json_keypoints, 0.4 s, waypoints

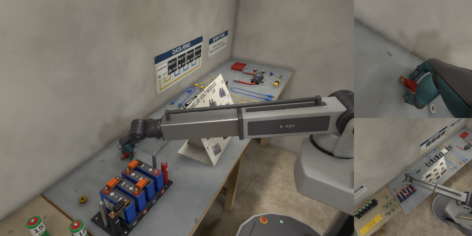R 815 309 16, 0 0 -100, 96 -29 0, 38, tips 15 21 122, 24 74 123, 6 74 123, -9 31 78, -18 33 70. Base. Camera 164 862 762, 46 -69 -55, -83 -55 0
{"arm": {"points": [814.4, 309.2, 135.6, 787.1, 317.4, 15.5, 842.5, 300.5, 15.7], "thumb": [14.8, 20.8, 121.8], "index": [23.5, 73.6, 123.0], "middle": [6.2, 73.9, 123.1], "ring": [-9.0, 31.5, 78.0], "little": [-18.2, 32.6, 69.9]}, "base": [0.0, 0.0, 0.000]}

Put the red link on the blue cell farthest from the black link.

{"arm": {"points": [814.7, 308.4, 135.9, 797.3, 314.4, 15.9, 832.2, 303.6, 15.9], "thumb": [14.9, 33.0, 121.8], "index": [23.5, 62.2, 123.0], "middle": [6.2, 62.4, 123.1], "ring": [-9.4, 30.9, 77.2], "little": [-17.7, 32.1, 70.0]}, "base": [-0.1, 0.5, 0.000]}
